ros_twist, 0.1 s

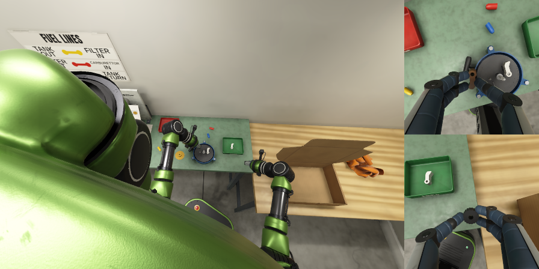R 494 -44 74, 43 18 -88, 46 -89 4, 18, tips 0 -21 145, 12 15 146, -12 14 146. L 384 299 104, 23 7 -97, 15 -99 -4, 8, tips 0 13 144, 12 -12 146, -12 -12 146. Base. Head 33 61. Camera 86 36 954, 40 26 -88, 55 -83 0

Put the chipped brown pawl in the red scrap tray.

right_twist: {linear: {x: 0.000, y: 0.000, z: 0.000}, angular: {x: 0.00, y: 0.00, z: 0.00}}
right_gripper: {position: 0.003}
right_thumb: {thumb_x: 0.000, thumb_y: 0.000, thumb_z: 0.000}
right_index: {index_x: 0.000, index_y: 0.000, index_z: 0.000}
right_middle: {middle_x: 0.000, middle_y: 0.000, middle_z: 0.000}
left_twist: {linear: {x: 0.033, y: 0.162, z: 0.008}, angular: {x: 0.58, y: -0.10, z: -0.96}}
left_gripper: {position: 0.000}
left_thumb: {thumb_x: 0.000, thumb_y: 0.000, thumb_z: 0.000}
left_index: {index_x: 0.000, index_y: 0.000, index_z: 0.000}
left_middle: {middle_x: 0.000, middle_y: 0.000, middle_z: 0.000}
cmd_vel: {linear: {x: 0.000, y: 0.000}, angular: {z: 0.00}}
head: {pan: 0.00, tilt: 0.00}
